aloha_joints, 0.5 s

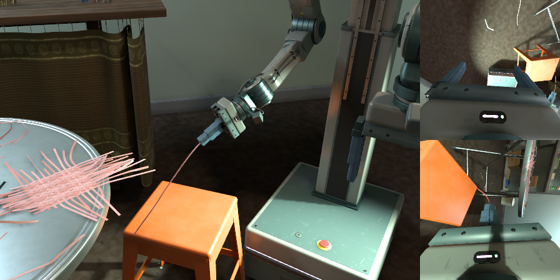R joints -27 -6 103 -60 -28 -26, 413 -286 674, 78 -40 -48, 43 -22 87, 1. L joints 48 0 67 0 -115 0, 724 240 921, 0 0 -100, 0 -100 0, 110. Torso joints 757. Camera 1253 270 1264, -73 -46 -51, -54 84 0
[0.836, 0.000, 1.173, -0.002, -2.009, 0.000, 1.00, -0.464, -0.106, 1.789, -1.044, -0.491, -0.456, 0.01, 0.757]

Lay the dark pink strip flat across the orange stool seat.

[0.836, 0.000, 1.172, -0.002, -2.008, 0.000, 1.00, -0.490, -0.150, 1.494, -1.741, -0.421, 0.266, 0.00, 0.757]
